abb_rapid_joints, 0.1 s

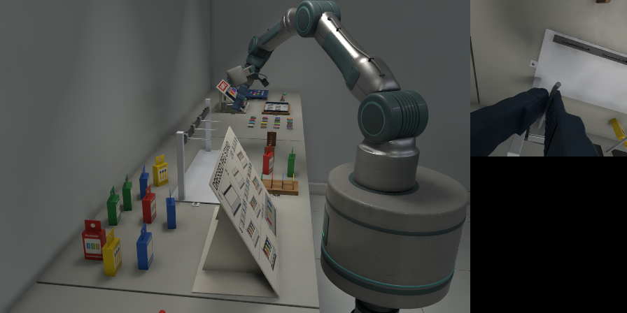R joints 50 53 62 21 56 -69, 575 -529 208, 35 5 -94, -15 99 -1, 3. Torso joints 220. Base. Camera 127 1090 611, 25 -90 -34, -96 -27 1
MoveAbsJ [49.8,52.7,61.5,21.1,56.0,-69.1], vmax, fine, tool0;
g_MoveTo 3.0;
Set_torso [220.0];
Set_base [0.0,0.0,0.0];

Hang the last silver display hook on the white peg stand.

MoveAbsJ [46.4,51.8,60.1,20.3,57.1,-64.8], vmax, fine, tool0;
g_MoveTo 0.0;
Set_base [0.1,0.0,0.0];
